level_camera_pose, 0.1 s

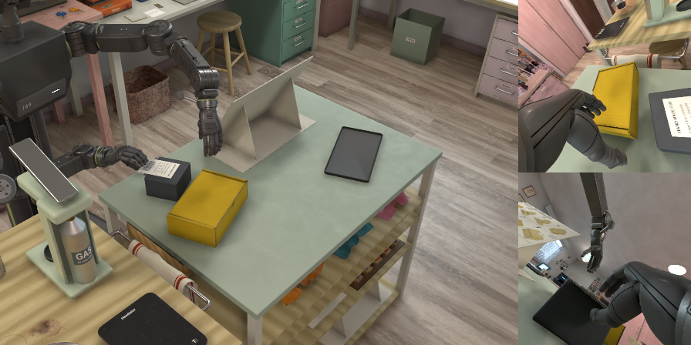R -362 1149 1473, 85 47 -25, 45 -88 -13, 28, tips 13 19 105, 18 59 105, 3 59 105, -10 60 102, -23 62 92. L -158 1060 1461, -13 99 7, -31 -11 95, 70, tips 13 2 104, 18 -80 105, 3 -81 105, -10 -81 102, -23 -80 89. Base. Camera 2027, 1 62 78, 100 -1 0
R409787618585547475545412487028t500500500i500500500m500500500r500500500l500500500 L460765615487599507469489595070t500500500i500500500m500500500r500500500l500500500 B500500500

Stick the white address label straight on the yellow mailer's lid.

R412787618585547475545412487028t500500499 L461765615487599507469489595070
